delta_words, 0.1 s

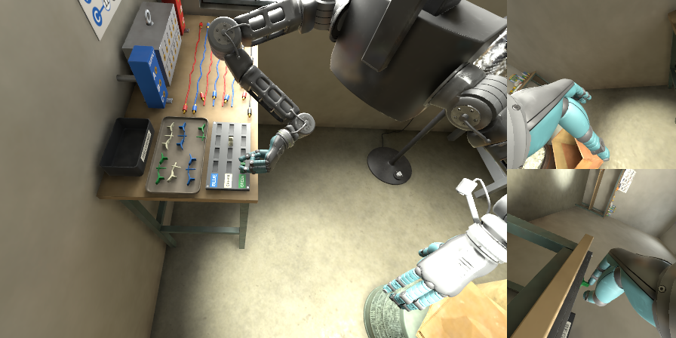R 4 664 400, -97 23 -4, 3 -4 -100, 6, tips 15 32 125, 15 62 126, 7 44 71, -10 41 65. L 340 513 65, 0 100 0, 79 0 62, 96, tips 15 12 123, 21 -106 124, 4 -106 125, -13 -107 122. Camera 700, 5 87 50, 100 -5 0

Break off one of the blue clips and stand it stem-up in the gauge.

R left 19 up 21 away 4 tipright 4 close 1t500500500i499500500m499500502r500500500 L right 0
